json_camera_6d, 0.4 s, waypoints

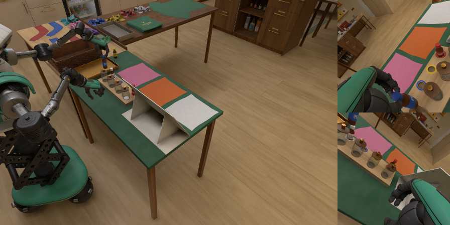R -422 -97 1250, -1 72 69, 74 -46 49, 31, tips 15 24 124, 24 69 125, 6 70 126, -10 41 66, -21 39 59. L -445 -384 1466, -3 73 69, -94 20 -26, 11, tips 16 -33 124, 24 -61 125, 7 -57 126, -10 -43 56, -22 -42 51. Base. Camera 1792, 2 -72 -69
{"right": {"position": [-0.422, -0.097, 1.250], "rotation": [-0.667, -0.519, 0.534, 0.745, -0.456, 0.488], "gripper": 0.031, "thumb": [0.015, 0.024, 0.124], "index": [0.024, 0.069, 0.125], "middle": [0.006, 0.070, 0.126], "ring": [-0.010, 0.041, 0.066], "little": [-0.021, 0.039, 0.059]}, "left": {"position": [-0.445, -0.384, 1.466], "rotation": [0.326, 0.655, -0.681, -0.945, 0.205, -0.255], "gripper": 0.011, "thumb": [0.016, -0.033, 0.124], "index": [0.024, -0.061, 0.125], "middle": [0.007, -0.057, 0.126], "ring": [-0.010, -0.043, 0.056], "little": [-0.022, -0.042, 0.051]}, "base": [0.000, 0.000, 0.000]}

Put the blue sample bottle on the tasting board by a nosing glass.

{"right": {"position": [-0.422, -0.098, 1.250], "rotation": [-0.668, -0.519, 0.534, 0.744, -0.456, 0.488], "gripper": 0.032, "thumb": [0.015, 0.023, 0.124], "index": [0.024, 0.069, 0.125], "middle": [0.006, 0.070, 0.125], "ring": [-0.010, 0.041, 0.066], "little": [-0.021, 0.039, 0.059]}, "left": {"position": [-0.365, -0.362, 1.474], "rotation": [0.364, 0.649, -0.668, -0.931, 0.237, -0.277], "gripper": 0.000, "thumb": [0.017, -0.046, 0.120], "index": [0.023, -0.054, 0.123], "middle": [0.006, -0.050, 0.123], "ring": [-0.010, -0.043, 0.056], "little": [-0.022, -0.042, 0.051]}, "base": [0.000, 0.000, 0.000]}
